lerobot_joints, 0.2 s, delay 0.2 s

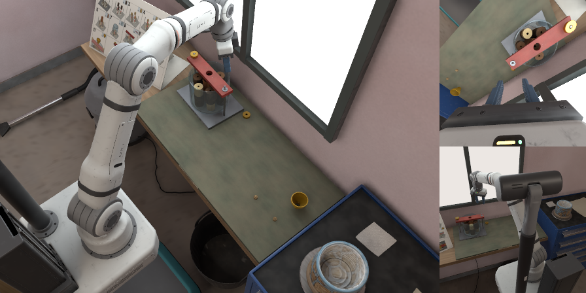R joints -16 31 76 -6 69 53, 659 151 310, 9 -7 -99, 58 82 0, 41. Torso joints 529. Base. Camera 8 -555 1285, 36 41 -84, 75 -66 0
{"j1.pos": -16.1, "j2.pos": 30.7, "j3.pos": 76.3, "j4.pos": -5.5, "j5.pos": 69.0, "j6.pos": 53.2, "grip.pos": 37, "t1.pos": 528.7, "forward.pos": 0.0, "left.pos": 0.0, "turn_left.pos": 0.0}

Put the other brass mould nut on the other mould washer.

{"j1.pos": -9.2, "j2.pos": 30.2, "j3.pos": 86.3, "j4.pos": -1.3, "j5.pos": 53.1, "j6.pos": 5.2, "grip.pos": 37, "t1.pos": 528.7, "forward.pos": -0.1, "left.pos": 0.0, "turn_left.pos": 0.0}
